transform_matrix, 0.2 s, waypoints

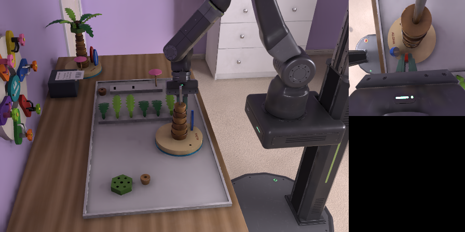R 448 7 87, 0 38 -92, 100 0 0, 7. Base. Camera 625 1091 838, -11 -81 -57, -99 12 2
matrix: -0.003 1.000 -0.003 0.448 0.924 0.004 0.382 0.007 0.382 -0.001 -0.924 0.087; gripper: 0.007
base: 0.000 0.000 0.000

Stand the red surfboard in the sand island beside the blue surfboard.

matrix: -0.004 1.000 -0.001 0.448 0.926 0.005 0.377 0.007 0.377 0.001 -0.926 0.082; gripper: 0.000
base: -0.001 0.000 0.000
